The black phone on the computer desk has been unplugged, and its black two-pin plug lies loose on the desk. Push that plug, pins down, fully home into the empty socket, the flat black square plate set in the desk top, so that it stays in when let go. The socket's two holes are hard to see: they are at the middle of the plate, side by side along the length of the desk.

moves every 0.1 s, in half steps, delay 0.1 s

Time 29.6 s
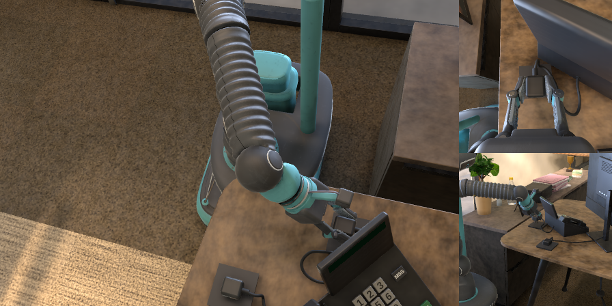C563 R522713311564574479469500405035e466669419

R515508495
hold
hold
R500498500
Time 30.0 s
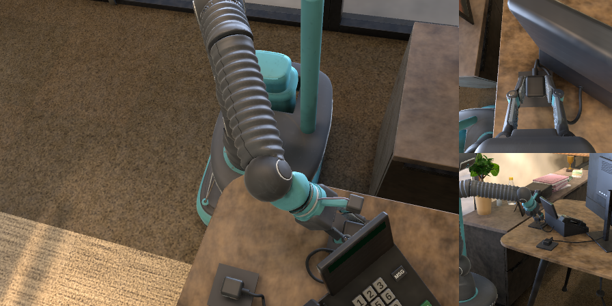C563 R525715310565574481471500404035e466669415

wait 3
R500502500
R500506500
R500508500499498498500
R500510500
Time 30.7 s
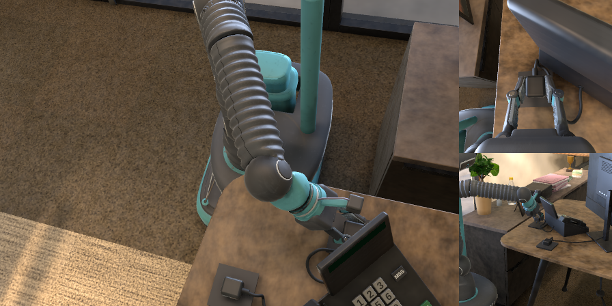C563 R525715310565574481471500404035e466669415

R500510500
R501512502
R500514500
R502514499
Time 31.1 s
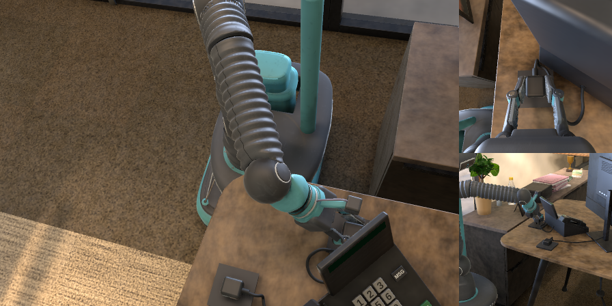C563 R525717310566573481472500404035e466669416

R500510500498500501500
R500512500
R501514497
R501514497
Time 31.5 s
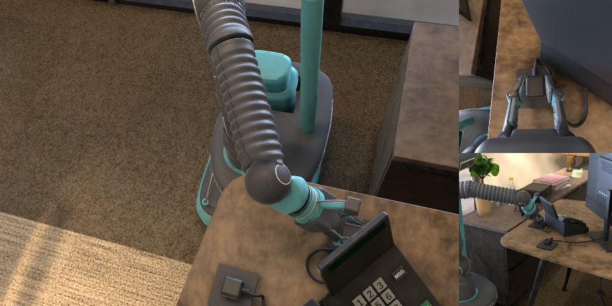C563 R525720310565573480472500404035e466669416

R501512497
R501516497
R501520497
R501526497
